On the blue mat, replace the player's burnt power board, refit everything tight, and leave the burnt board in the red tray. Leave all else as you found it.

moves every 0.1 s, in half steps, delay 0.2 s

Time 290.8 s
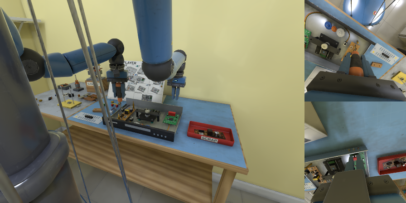C525 R535583436500600500593500464011e505521361 L459571414499600500402499521029e408520354

L500508498500612500500
L500508500498612498500
L498508500498610498500
L498508498500610498500
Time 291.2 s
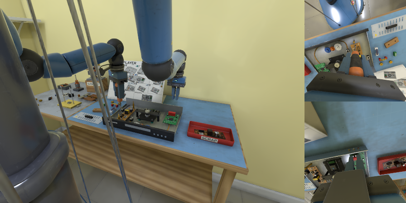C525 R535583436500600500593500464011e505521361 L459571414499600501449499586029e407520354

L498508498500612500500
L500508498500612500500
L500508500498610500500
L498506500498612500500
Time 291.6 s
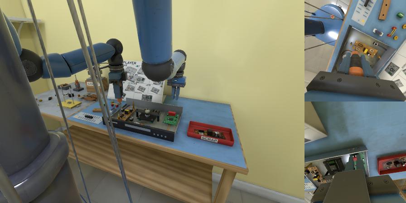C525 R535583436500600500593500464011e505521361 L459571414500600501519499598029e407520353

L498506500498612500500
L498506500498610500500
L498506500500610500500
L498506500500610500500
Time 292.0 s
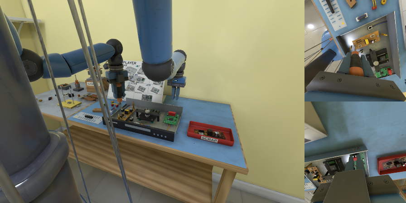C525 R535583436500600500593500464011e505521361 L459571414500600500590500543029e407520354

L498506500500610500500
L500506500498604500500
L500506500498564500500
L498504500500522500500
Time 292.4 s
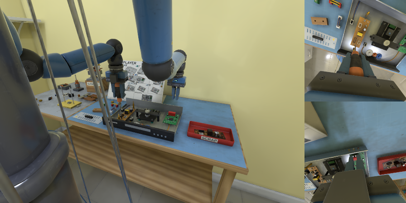C525 R535583436500600500593500464011e505521361 L459571414501600500596499473029e407520354

L498504500500504500500
hold
hold
L498498500
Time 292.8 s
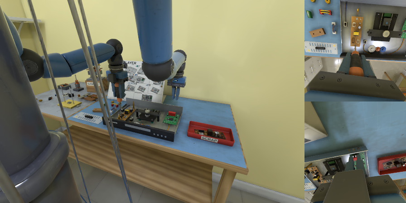C525 R535583436500600500593500464011e505521361 L459571414500600500589499455029e407520354

L498492500500492500500
L500490500500454500500
L500494498500414500500
L500496498500394500500
L500498498500390500500
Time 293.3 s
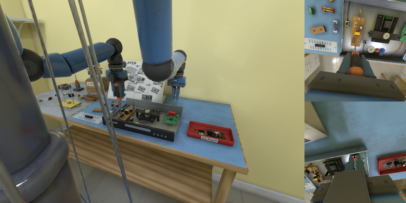C525 R535583436500600500593500464011e505521361 L458570414501600500595499469029e407520354

L500500498500392500500
L500500498500392500500
L500498500500390500500
L502498500500390500500
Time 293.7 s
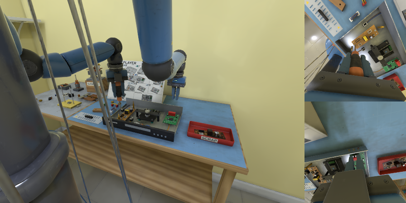C525 R535583436500600500593500464011e505521361 L459570414501600500588499547029e407520353

L502500498500390500500
L502500498500390500500
L500500500500390500500
L500498500500390500500
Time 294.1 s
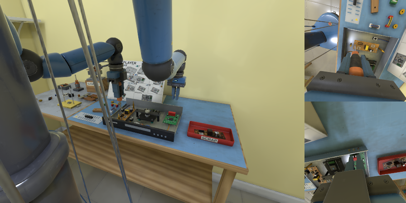C525 R535583436500600500593500464011e505521361 L459570414500600501524499597029e407520353

L500498500500390500500
L502498500500390498500
L500500500500390498500
L500500500500392500500
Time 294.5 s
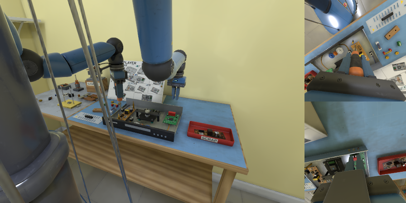C525 R535583436500600500593500464011e505521361 L459570414500600501436499577029e407520353

L500500500500390500500
L500498500500390500500
L500498500500390500500
L500498502500390500500
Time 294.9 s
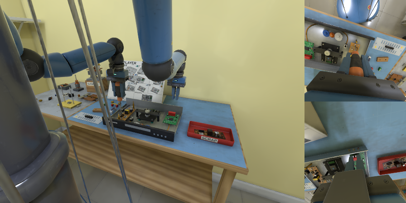C525 R535583436500600500593500464011e505521361 L459570414499600501400499505029e408520354

L500500502500390500500
L498500500500392498500
L498500500500390498500
L498500500500398500500
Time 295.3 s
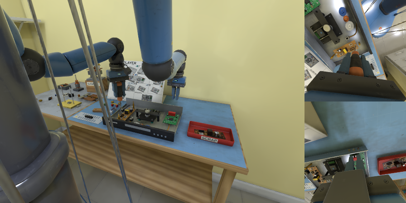C525 R535583436500600500593500464011e505521361 L459570414499600500422499437029e408520354

L500506500500436500500
L500514500500484500500
L500512500500542500500
L500508498500588500500
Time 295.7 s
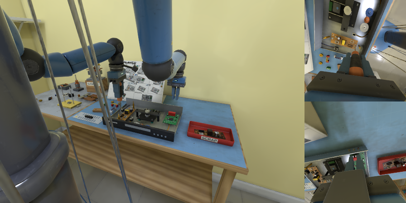C525 R535583436500600500593500464011e505521361 L459570414500600500479500402029e408520354

L500506498500608500500
L500506500500612500500
L500506500500612500500
L500506498500612500500
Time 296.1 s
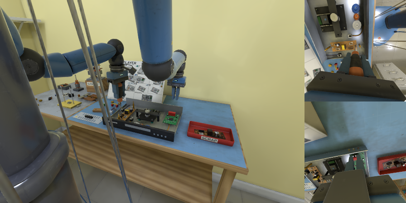C525 R535583436500600500593500464011e505521361 L459571414499600500433499425029e408520354

L500506498500612500500
L500506498500612500500
L500506500500612500500
L500506500500612500500
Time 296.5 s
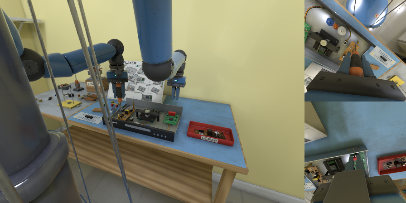C525 R535583436500600500593500464011e505521361 L459571414499600500400499509029e408520354

L498506500500612498500
L498506498500612498500
L500506498500612500500
L500506498500612500500
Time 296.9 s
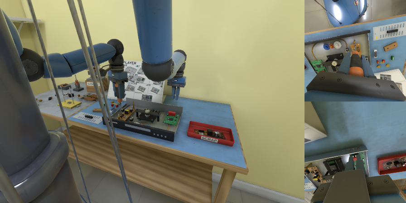C525 R535583436500600500593500464011e505521361 L459571414500600501440499580029e407520353

L500506500500614500500
L498506500498614500500
L498506500498612500500
L498506500500612498500
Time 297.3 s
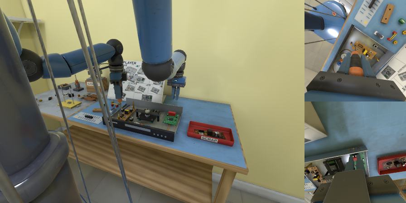C525 R535583436500600500593500464011e505521361 L459571414500600501519499598029e407520353

L498506500500612500500
L500506500500612500500
L500506500500612500500
L500506500500612500500
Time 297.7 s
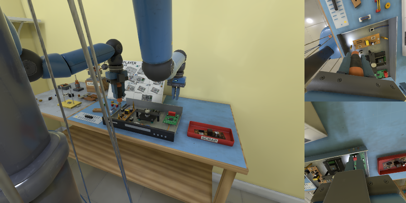C525 R535583436500600500593500464011e505521361 L459571414500600500585500552029e407520354

L500506500500612500500
L500506500500604500500
L498506500500566500500
hold
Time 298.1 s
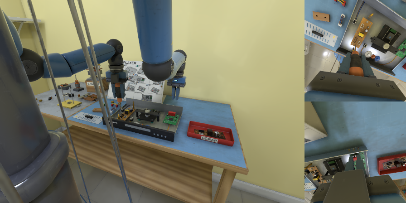C525 R535583436500600500593500464011e505521361 L459571414500600500596500473029e407520354

L498506500498506500500
hold
hold
L500498498
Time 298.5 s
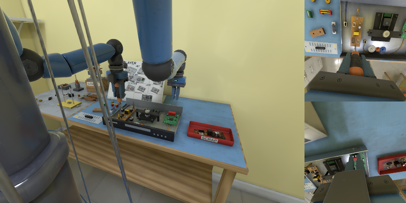C525 R535583436500600500593500464011e505521361 L459571414500600500589500455029e407520354

L500492498500494500500
L498490498500454500500
L498494500500412500500
L500498500500394500500
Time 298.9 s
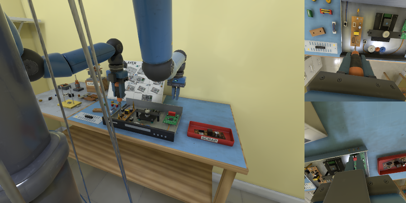C525 R535583436500600500593500464011e505521361 L459570414500600499592499461029e407520354

L500498498500392500500
L500498498500390500500
L500500500500390500500
L500500500500390500500
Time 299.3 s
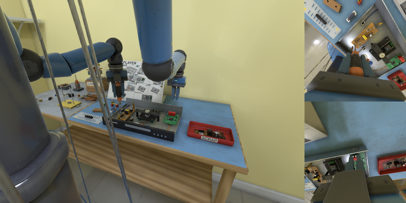C525 R535583436500600500593500464011e505521361 L459570414501600500588499547029e407520353

L500500498500390500500
L502498498500390500500
L502498500500392500500
L502498500500392500500
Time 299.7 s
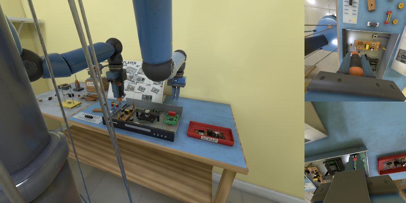C525 R535583436500600500593500464011e505521361 L459570414501600500524499597029e407520353

L500500500500390500500
L500500500500390500500
L500498500500390500500
L502498500500390500500
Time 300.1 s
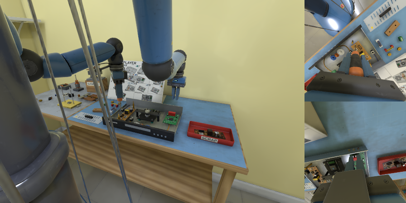C525 R535583436500600500593500464011e505521361 L459570414500600501445499584029e407520353

L500500500500390500500
L500500500500390500500
L500498500500390500500
L500498500500390500500
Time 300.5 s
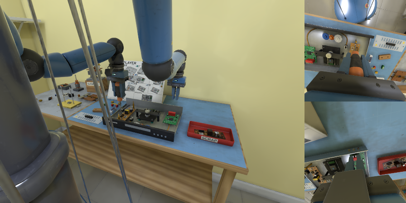C525 R535583436500600500593500464011e505521361 L459570414499600501403499526029e407520354

L500500500500390500500
L500500500500390500500
L498498500500390500500
L498498500500392500500
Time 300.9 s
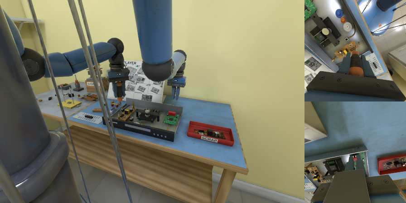C525 R535583436500600500593500464011e505521361 L459570414499600500416499446029e408520354

L500500500500398500500
L500508500500436500500
L500514500502486500500
L500510500502542500500
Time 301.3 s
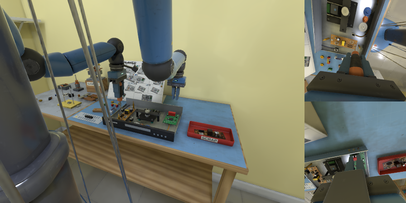C525 R535583436500600500593500464011e505521361 L459571414499600499479499402029e408520354

L500508500500588500500
L500508500500608500500
L500506500500610500500
L500506500500612500500
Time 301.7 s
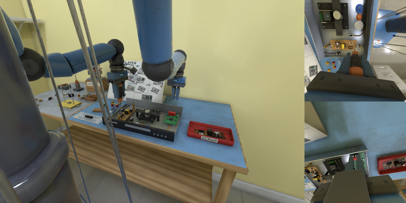C525 R535583436500600500593500464011e505521361 L459571414499600500441499419029e408520354

L500506500500612498500
L500506498500612498500
L500506498500612500500
L500506498500612500500
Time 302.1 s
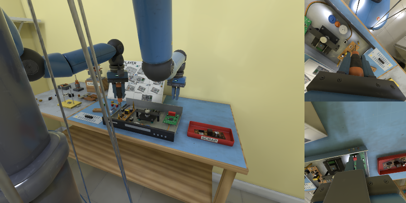C525 R535583436500600500593500464011e505521361 L459571414499600500401499489029e408520354

L500506500500612500500
L500506500500612498500
L498506500500612498500
L498506500500612498500
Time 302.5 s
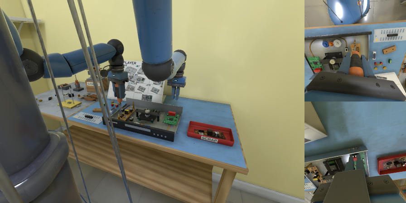C525 R535583436500600500593500464011e505521361 L459571414499600501432499573029e407520354

L500506500500612500500
L500506500500612500500
L500506500500612500500
L500506500500612498500
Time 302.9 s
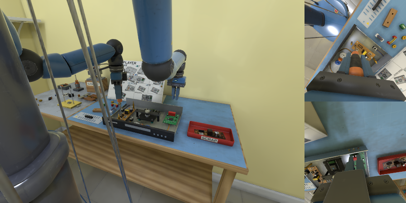C525 R535583436500600500593500464011e505521361 L459571414500600501498499600029e407520353

L498506500500612498500
L498506500500612498500
L500506500500612500500
L500506500500612500500
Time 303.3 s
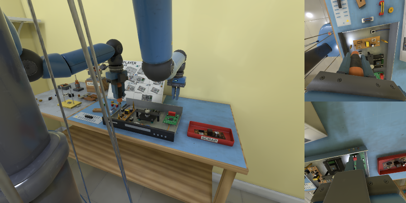C525 R535583436500600500593500464011e505521361 L459571414501600500573499569029e407520353

L500506500500612500500
L500506500500612500500
L500506500500604500500
L500506500500566500500
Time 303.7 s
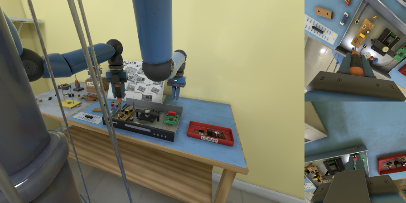C525 R535583436500600500593500464011e505521361 L459571414500600500600500493029e407520354

hold
hold
L498506500500502498500
hold
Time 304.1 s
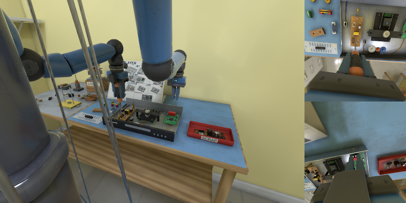C525 R535583436500600500593500464011e505521361 L459571414500600500589500455029e407520354

hold
L500498500
L500492500500494500500
L500490500500454500500
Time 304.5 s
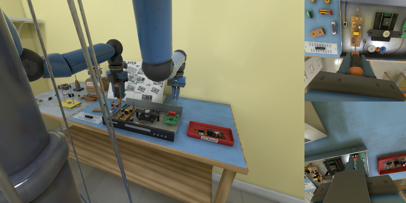C525 R535583436500600500593500464011e505521361 L459571414501600500589499455029e407520354

L500494498500412500500
L500498498500394500500
L500498498500392500500
L500498498500390500500
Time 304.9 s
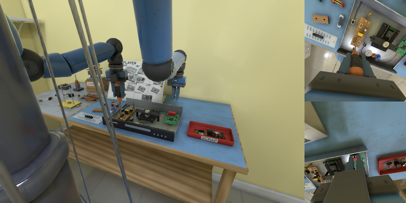C525 R535583436500600500593500464011e505521361 L459570414501600500600499508029e407520353

L500500500500390500500
L500500500500390500500
L500498500500390500500
L500498498500390500500
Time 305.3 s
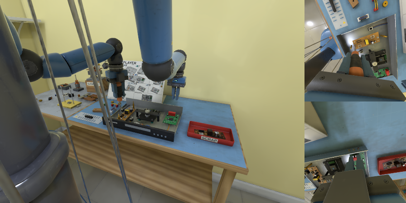C525 R535583436500600500593500464011e505521361 L459570414501600500569499572029e407520353

L500500498500390500500
L500500498500392500500
L502498500500392500500
L502498500500390500500
